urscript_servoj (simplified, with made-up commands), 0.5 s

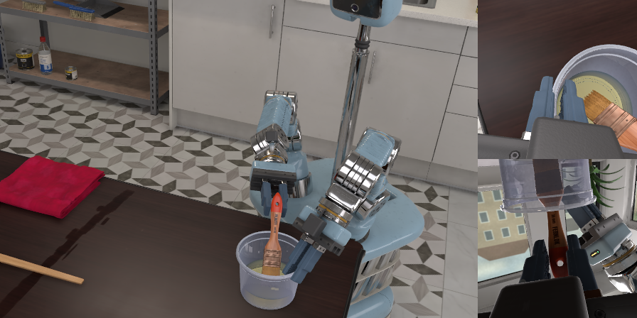R joints -57 58 -12 44 37 16 134, 556 415 929, 50 85 -15, -86 49 -9, 23. L joints 12 22 -23 45 10 65 -27, 607 557 886, 66 11 -74, 17 -99 0, 12. Torso joints 239. Camera 1167 1183 1625, -48 -71 -51, -85 52 6
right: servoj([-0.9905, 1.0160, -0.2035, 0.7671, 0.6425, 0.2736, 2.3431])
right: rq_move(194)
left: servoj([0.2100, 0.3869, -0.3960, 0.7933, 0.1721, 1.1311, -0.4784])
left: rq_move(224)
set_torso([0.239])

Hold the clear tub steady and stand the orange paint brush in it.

right: servoj([-0.9990, 1.0550, -0.2433, 0.7519, 0.6615, 0.2610, 2.4174])
right: rq_move(210)
left: servoj([0.2093, 0.3878, -0.3966, 0.7915, 0.1708, 1.1329, -0.4772])
left: rq_move(228)
